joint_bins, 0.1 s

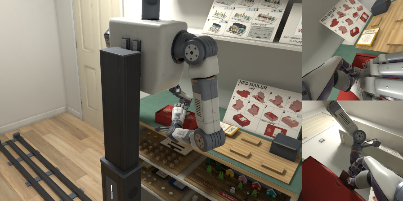R joints 0 17 -66 81 52 51 -47, 397 61 964, 84 39 -38, 29 26 92, 22, tips 16 37 125, 21 75 121, 3 73 123, -13 73 122, -28 75 109. L joints 40 38 -78 103 22 -50 43, 477 68 947, 0 -1 -100, -84 55 -1, 0, tips 13 -42 120, 23 -47 124, 3 -48 124, -13 -51 121, -28 -53 109. Torso joints 925. Base. Camera -679 -656 1590, 69 60 -40, 67 -74 4

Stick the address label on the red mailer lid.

125 130 128 132 128 128 126 75 127 125 128 128 128 128 128 128 128 128 128 128 128 128 128 127 128 128 128 127 128 128 0 128 128 128 128 128 128 128 128 128 128 128 128 128 128 128 128 128 128 128
